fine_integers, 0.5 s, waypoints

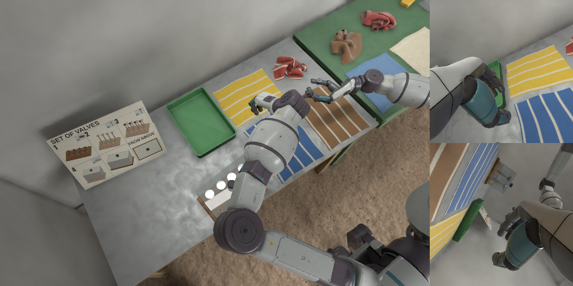R 798 -220 173, 89 45 -2, -45 89 3, 41, tips 21 27 153, 30 88 155, 6 89 154. L 791 71 236, 0 -1 -100, -99 -14 0, 45, tips 21 -25 153, 30 -91 155, 6 -91 155. Base. Camera 386 539 1268, 37 -20 -91, -58 -81 -6
79752,-21987,17337,-3550,15622,3878,4101,2121,2693,15305,3022,8802,15503,556,8868,15419,79113,7113,23605,23723,-20557,88,4489,2132,-2544,15318,2978,-9076,15510,559,-9070,15460,0,0,0

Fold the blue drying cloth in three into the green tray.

80145,-19843,16592,508,18608,3468,4012,2121,2793,15305,3025,8800,15506,556,8767,15419,80585,7705,21695,21844,-22514,79,4096,2142,-2755,15318,2975,-8726,15459,559,-8864,15459,-13,12,1
